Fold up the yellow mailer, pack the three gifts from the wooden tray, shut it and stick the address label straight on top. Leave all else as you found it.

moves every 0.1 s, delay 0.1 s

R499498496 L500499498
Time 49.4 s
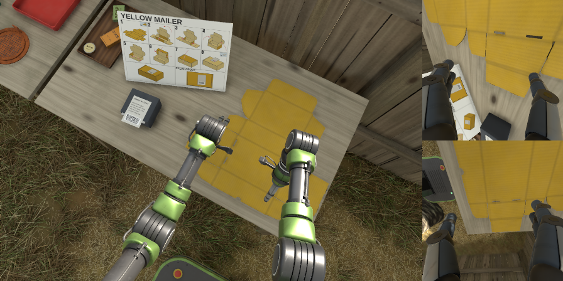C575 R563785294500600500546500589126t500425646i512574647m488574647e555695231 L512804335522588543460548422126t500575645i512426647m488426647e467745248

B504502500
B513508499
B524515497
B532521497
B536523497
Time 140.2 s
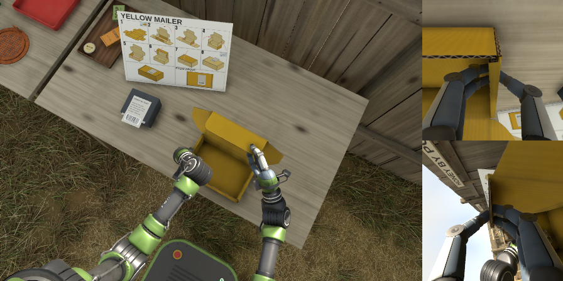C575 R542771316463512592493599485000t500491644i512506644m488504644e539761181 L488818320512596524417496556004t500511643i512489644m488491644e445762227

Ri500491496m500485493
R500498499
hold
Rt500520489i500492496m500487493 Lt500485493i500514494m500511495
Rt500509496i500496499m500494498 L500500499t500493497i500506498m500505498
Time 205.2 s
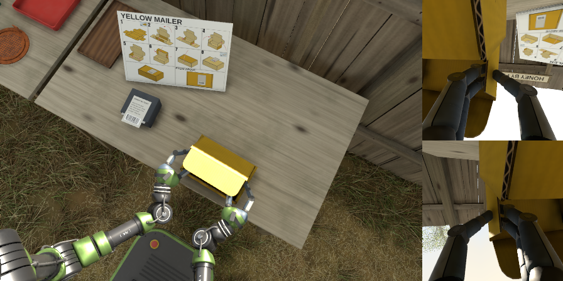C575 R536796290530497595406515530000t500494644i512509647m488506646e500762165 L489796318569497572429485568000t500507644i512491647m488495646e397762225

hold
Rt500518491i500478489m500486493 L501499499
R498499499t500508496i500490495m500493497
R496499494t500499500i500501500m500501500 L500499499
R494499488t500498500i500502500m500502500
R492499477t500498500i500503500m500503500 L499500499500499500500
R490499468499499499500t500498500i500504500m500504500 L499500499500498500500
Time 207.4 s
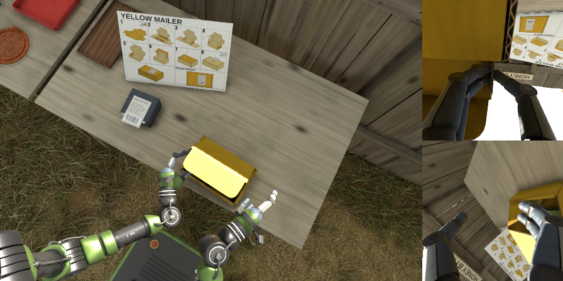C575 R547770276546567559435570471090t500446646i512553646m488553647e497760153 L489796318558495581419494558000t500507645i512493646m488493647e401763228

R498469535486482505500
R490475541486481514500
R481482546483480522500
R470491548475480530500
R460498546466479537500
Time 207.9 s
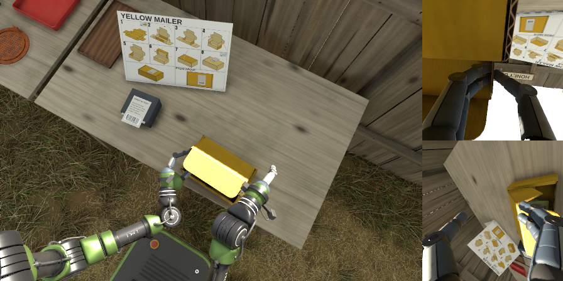C575 R543760293517586548436547439090t500446646i512553646m488553647e503762183 L489796318558495581419494558000t500507645i512493646m488493647e401763228

R452506539457481544500
R447511529451484549500
R447514518451487549500
R451516510457490545500
R464520503470494532500
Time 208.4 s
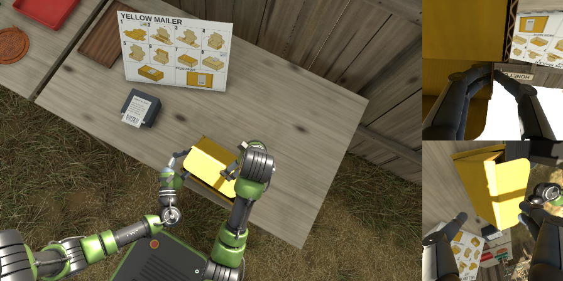C575 R524765304460591493446470421090t500446646i512553646m488553647e514751218 L489796318558495581419494558000t500507645i512493646m488493647e401763228

R476526500
R485529498
R490528499
R493522499
R496515500
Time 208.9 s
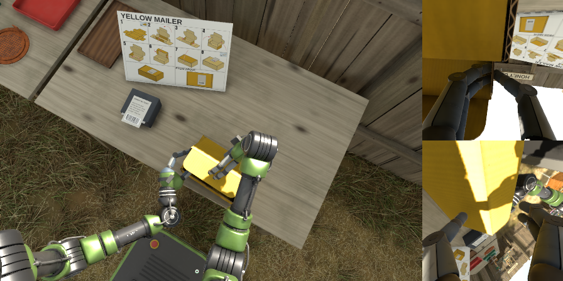C575 R515775304442577474458444428090t500446646i512553646m488553647e516745226 L489796318558495581419494558000t500507645i512493646m488493647e401763228

R498509499
hold
hold
R499500499
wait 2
R499501498503500499500t500508500i500491500m500492500 Lt500489495i500511495m500510495
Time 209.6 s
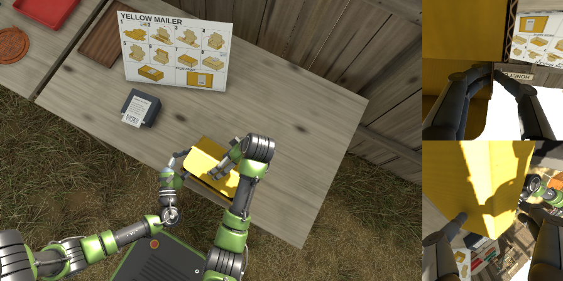C575 R515778304442577475458445428090t500446646i512553646m488553647e515746225 L489796318558495581419494558000t500507645i512493646m488493647e401763228

R498503496506501497500t500512500i500487500m500489500 L499500499t500501500i500501500m500501500
R498506493511502493500t500511500i500487500m500489500 Lt500502500i500499500m500499500
R497508492516502490500t500511500i500488500m500489500 L498501497t500503500i500497500m500497500
R497510491519502488500t500503500i500498500m500498500 L495502492t500503500i500496500m500496500
R497511492521502487500t500505500i500496500m500497500 L490504485t500508500i500492500m500491500
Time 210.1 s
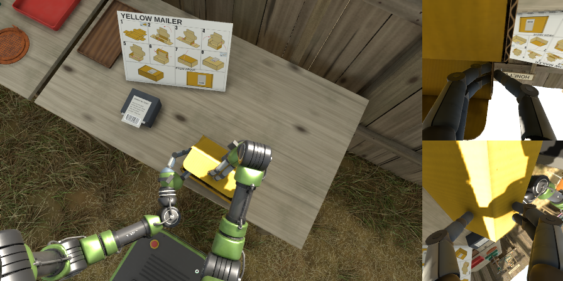C575 R514780303446583484454455424066t500458646i512541646m488541647e513750219 L489796318558495581419494558002t500510645i512490646m488491647e401763228

R498510494520502487500t500506499i500494500m500496499 L485506476t500514500i500487500m500486499
R499509496519501488500 L479508470
R499508498517501489500t500505499i500493499m500495499 L471503472m500492500
R500508499516500490500t500505500i500493500m500496500 L462496479
R501508500516500490500t500505500i500494500m500496500 L454488492
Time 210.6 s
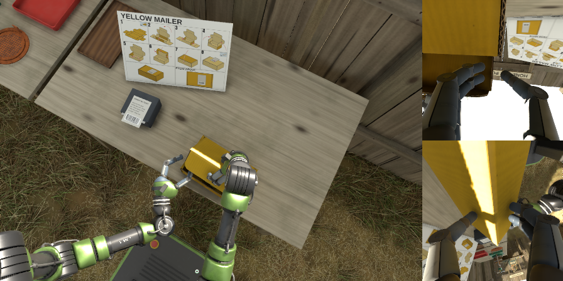C575 R514784302461592508447484417054t500464645i512536646m488536646e507758203 L482798309558495581419494558029t500524645i512478646m488478646e393762226

R500509499516500490500t500504500m500496500 L450483503
R500509499516500490500t500504500i500494500m500496500 L451479513
R499510498516500490500 L456479516
R499510497514500491500 L469484513
R498509496511500493500
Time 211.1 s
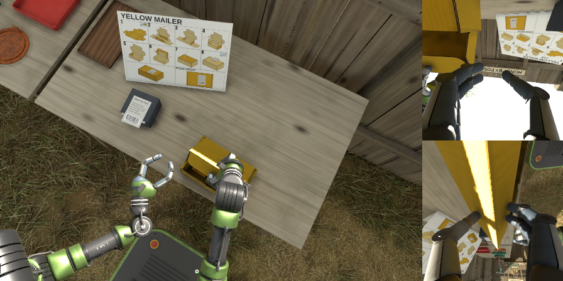C575 R514787302475592529447512416043t500471645i512532646m488530646e503762188 L462791311558495581419494558031t500524645i512477646m488477647e379757213

R499507496507500495500t500499500i500498500m500501500
Rt500498500m500502500
R500503499502500499500t500498500i500499500
R500503500t500498500i500500501m500502500
Rt500498500
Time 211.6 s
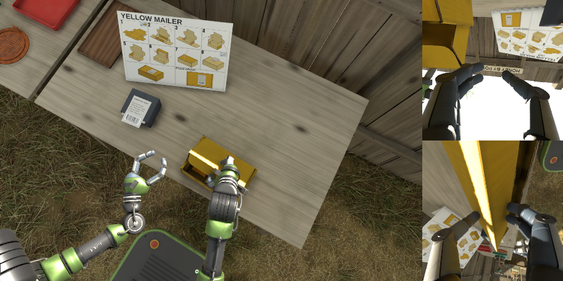C575 R514788301479591537447521418046t500469645i512532646m488531646e502762184 L460790312558495581419494558031t500524645i512477646m488477647e378757211

Rm500502500
Ri500499500
R500502499
R499503498501500499500
R498507495504500497500t500499501
R496512492507500495500
